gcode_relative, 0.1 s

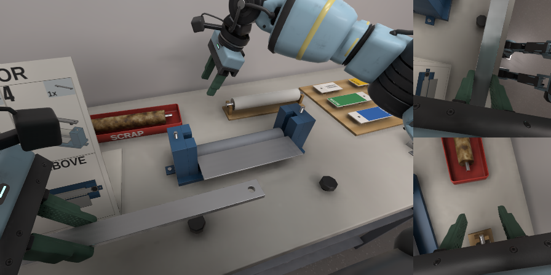R 675 -168 119, 24 34 -91, 97 -5 24, 55. L 328 98 142, 0 -34 -94, -100 0 0, 27. Base. Head -16 45. Camera 207 -23 391, 68 -20 -70, -28 -96 0

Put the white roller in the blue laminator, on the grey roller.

T1 G91 G1 X-1.1 Y-24.2 Z0.1 A0.0 B-0.2 C0.0 S55.4
T2 G91 G1 X0.0 Y0.0 Z0.0 A0.0 B0.0 C0.0 S0.0
